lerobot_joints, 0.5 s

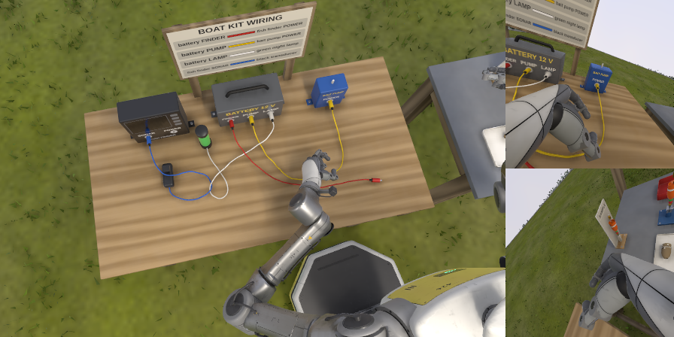R joints 20 31 12 135 22 -106 124, 597 -415 305, 80 45 -40, 22 -84 -50, 16, tips 16 28 122, 17 74 124, 7 47 80, -11 43 72. L joints 16 40 -49 125 14 -46 95, 529 45 78, 3 -78 -63, -100 -7 3, 16, tips 16 -28 122, 18 -73 124, 7 -47 80, -11 -43 71. Torso joints 796. Base. Camera 304 405 1257, 25 -9 -97, -33 -94 0
{"right_j1.pos": 20.1, "right_j2.pos": 31.3, "right_j3.pos": 12.3, "right_j4.pos": 134.8, "right_j5.pos": 21.8, "right_j6.pos": -105.6, "right_j7.pos": 123.8, "right_grip.pos": 16, "right_thumb_x.pos": 16.0, "right_thumb_y.pos": 27.9, "right_thumb_z.pos": 121.9, "right_index_x.pos": 17.4, "right_index_y.pos": 73.9, "right_index_z.pos": 123.6, "right_middle_x.pos": 6.5, "right_middle_y.pos": 47.0, "right_middle_z.pos": 79.7, "right_ring_x.pos": -11.0, "right_ring_y.pos": 43.2, "right_ring_z.pos": 71.5, "left_j1.pos": 16.0, "left_j2.pos": 40.3, "left_j3.pos": -48.5, "left_j4.pos": 125.5, "left_j5.pos": 13.9, "left_j6.pos": -46.2, "left_j7.pos": 94.5, "left_grip.pos": 15, "left_thumb_x.pos": 16.0, "left_thumb_y.pos": -27.9, "left_thumb_z.pos": 122.0, "left_index_x.pos": 17.7, "left_index_y.pos": -73.4, "left_index_z.pos": 123.8, "left_middle_x.pos": 6.6, "left_middle_y.pos": -46.9, "left_middle_z.pos": 79.9, "left_ring_x.pos": -10.8, "left_ring_y.pos": -43.1, "left_ring_z.pos": 70.9, "t1.pos": 796.2, "forward.pos": 0.0, "left.pos": 0.0, "turn_left.pos": 0.0}

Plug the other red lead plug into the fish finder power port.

{"right_j1.pos": 19.9, "right_j2.pos": 31.2, "right_j3.pos": 12.3, "right_j4.pos": 134.8, "right_j5.pos": 21.7, "right_j6.pos": -105.4, "right_j7.pos": 123.8, "right_grip.pos": 16, "right_thumb_x.pos": 15.6, "right_thumb_y.pos": 28.1, "right_thumb_z.pos": 121.9, "right_index_x.pos": 17.8, "right_index_y.pos": 73.9, "right_index_z.pos": 122.9, "right_middle_x.pos": 6.5, "right_middle_y.pos": 47.1, "right_middle_z.pos": 79.9, "right_ring_x.pos": -11.0, "right_ring_y.pos": 43.3, "right_ring_z.pos": 70.8, "left_j1.pos": 26.9, "left_j2.pos": 41.1, "left_j3.pos": -62.2, "left_j4.pos": 126.6, "left_j5.pos": 22.8, "left_j6.pos": -43.5, "left_j7.pos": 83.2, "left_grip.pos": 16, "left_thumb_x.pos": 15.9, "left_thumb_y.pos": -28.0, "left_thumb_z.pos": 122.7, "left_index_x.pos": 17.7, "left_index_y.pos": -73.2, "left_index_z.pos": 123.8, "left_middle_x.pos": 6.6, "left_middle_y.pos": -47.0, "left_middle_z.pos": 80.0, "left_ring_x.pos": -10.8, "left_ring_y.pos": -43.2, "left_ring_z.pos": 70.5, "t1.pos": 797.4, "forward.pos": 0.1, "left.pos": 0.0, "turn_left.pos": 0.0}
